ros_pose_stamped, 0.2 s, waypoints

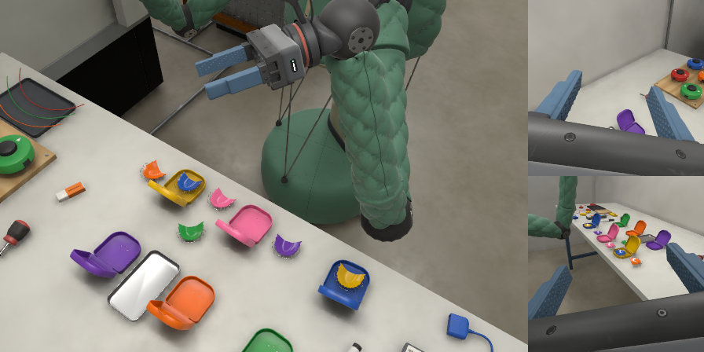R 636 -6 244, -3 100 -7, 95 5 29, 110. L 626 620 443, 98 -6 -17, -11 -94 -31, 76. Camera 754 1113 867, -24 -57 -79, -92 39 1
right_pose: {position: {x: 0.6355, y: -0.0061, z: 0.2443}, orientation: {x: -0.426, y: -0.595, z: -0.542, w: 0.413}}
right_gripper: {position: 0.1100}
left_pose: {position: {x: 0.6258, y: 0.6200, z: 0.4430}, orientation: {x: -0.751, y: 0.147, z: -0.639, w: 0.083}}
left_gripper: {position: 0.0759}

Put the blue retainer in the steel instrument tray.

right_pose: {position: {x: 0.6353, y: -0.0066, z: 0.2447}, orientation: {x: -0.426, y: -0.595, z: -0.542, w: 0.413}}
left_pose: {position: {x: 0.6298, y: 0.6028, z: 0.4029}, orientation: {x: -0.777, y: 0.097, z: -0.615, w: 0.090}}
left_gripper: {position: 0.0539}
